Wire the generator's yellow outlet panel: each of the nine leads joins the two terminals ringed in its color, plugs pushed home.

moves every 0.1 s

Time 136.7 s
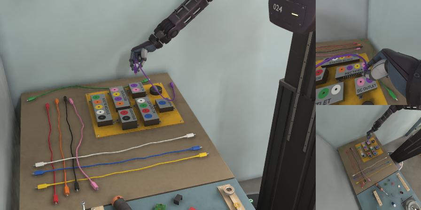C533 R476677591478580444407500536002t512530604i513550605m505538552r492536547l482535543e559602617

R494518510496512502500t501513495
R497512506498507501500t502516494i502487495
R498506502t501512496i501490497
hold
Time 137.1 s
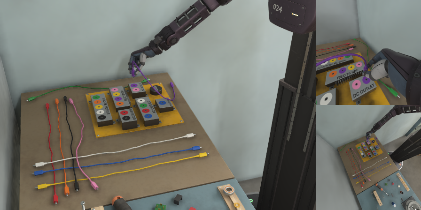C533 R473684595469577444413500549001t512530604i513550605m506538552r492536547l482535543e560610613

R500500499500501500500
Ri502489496
R501499499500500500500
R501501499
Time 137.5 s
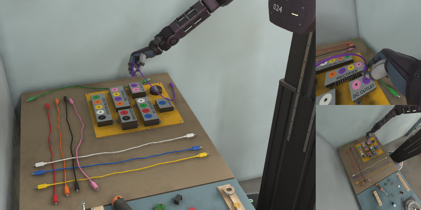C533 R473684595468576444413500549001t512530604i513550605m506538552r492536547l482535543e560610612

R501506499501500500500
R501512498502500501500
R502516498503500501500
R502516498
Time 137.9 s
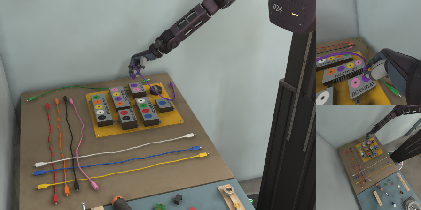C533 R474688595467577446413498549001t512530604i513550605m506538552r492536547l482535543e560613610

R501512498
R500509499
R501507499
R500505499
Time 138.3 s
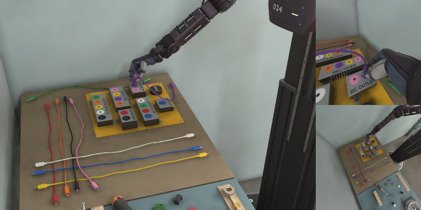C533 R474692595467578446413497549001t512530604i513550605m506538552r492536547l482535543e558615608

R501504499
R501503499t501513496i502489496
Rt501515494i502486495
R500502498t501518493i503484494
